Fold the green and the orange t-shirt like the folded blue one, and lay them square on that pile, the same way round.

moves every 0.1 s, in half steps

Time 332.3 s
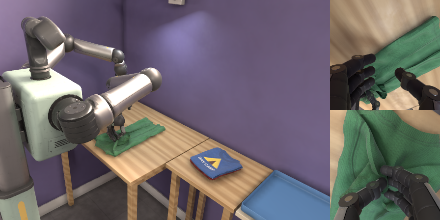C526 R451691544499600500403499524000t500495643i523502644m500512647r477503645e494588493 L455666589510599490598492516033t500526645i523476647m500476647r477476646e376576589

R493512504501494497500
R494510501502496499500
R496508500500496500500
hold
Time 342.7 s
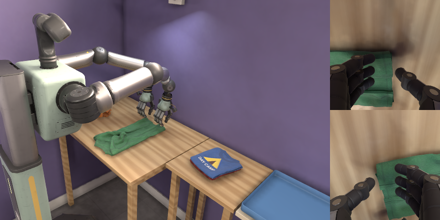C526 R513685588490600500426493433033t500474645i523525647m500525647r477525647e496589519 L487685613500600490574506566034t500527645i523475647m500475647r477475646e416593602

L497498499
hold
R496498497
hold
L496498497
R498502496 L496502497
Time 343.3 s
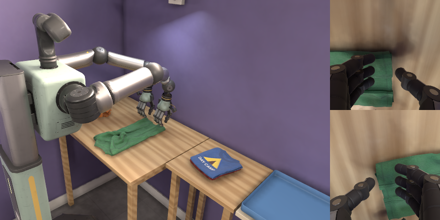C526 R513685588490600500426493433033t500474645i523525647m500525647r477525647e496589519 L487685613500600490574506566034t500527645i523475647m500475647r477475646e416593602

R499508498500498500500 L496508497500498500500
R499518498 L497518499500496500500
R498528501500498500500 L499526498500494500500
R498532501502496499500 L498532496500494500500i500501500m500501500
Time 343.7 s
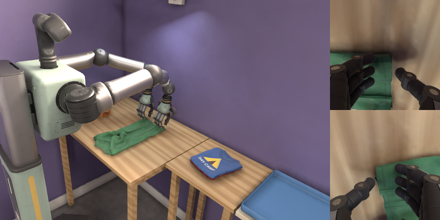C526 R513690589490599500427493432033t500474645i523525647m500525647r477525647e496592520 L487690613500600490572507569034t500527645i523475647m500475647r477475646e417596602

R498532501503496501500 L498534496500494500500
R500528500 L498530496500494500500
R498522501500498500500 L498522496
R497512499e493524513 L496512497500498500500
